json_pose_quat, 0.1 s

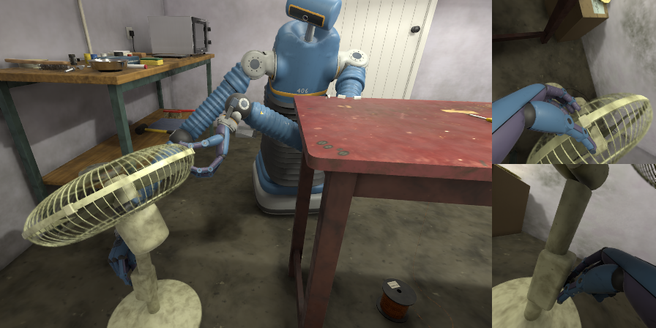R 832 -699 191, 38 33 -86, 92 -21 32, 13, tips 15 22 146, 16 62 141, 6 38 68, -9 35 58. L 787 -491 621, 46 -88 -14, -38 -34 86, 63, tips 14 -1 143, 23 -76 141, 7 -83 141, -10 -83 138. Camera 1471 -372 928, -90 6 -44, 6 100 1
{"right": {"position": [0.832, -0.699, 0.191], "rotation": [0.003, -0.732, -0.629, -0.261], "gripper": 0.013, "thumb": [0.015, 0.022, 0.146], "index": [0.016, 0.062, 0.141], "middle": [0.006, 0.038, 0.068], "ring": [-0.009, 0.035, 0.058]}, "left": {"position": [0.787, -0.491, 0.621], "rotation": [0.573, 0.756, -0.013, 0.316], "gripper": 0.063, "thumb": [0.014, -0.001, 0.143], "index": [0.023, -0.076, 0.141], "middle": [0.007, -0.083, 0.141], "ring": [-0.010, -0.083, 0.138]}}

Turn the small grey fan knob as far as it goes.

{"right": {"position": [0.832, -0.700, 0.189], "rotation": [0.006, -0.734, -0.627, -0.260], "gripper": 0.007, "thumb": [0.015, 0.020, 0.145], "index": [0.015, 0.063, 0.141], "middle": [0.006, 0.035, 0.074], "ring": [-0.009, 0.032, 0.066]}, "left": {"position": [0.786, -0.494, 0.620], "rotation": [0.580, 0.752, -0.013, 0.313], "gripper": 0.048, "thumb": [0.014, -0.004, 0.144], "middle": [0.006, -0.081, 0.141], "ring": [-0.010, -0.082, 0.137]}}
